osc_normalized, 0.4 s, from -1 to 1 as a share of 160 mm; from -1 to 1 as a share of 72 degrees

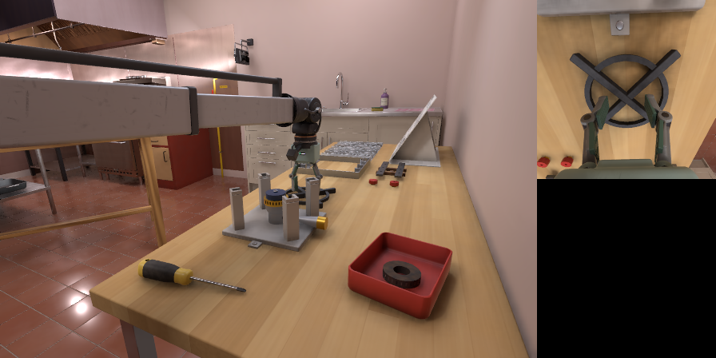R 1035 -226 30, 0 0 -100, 1 100 0, 58. Base. Camera 239 -508 311, 85 44 -28, 44 -90 -4

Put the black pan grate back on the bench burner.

[-0.002, 0.003, -0.034, 0.000, 0.000, 0.000, -0.20, 0.000, 0.000, 0.000]
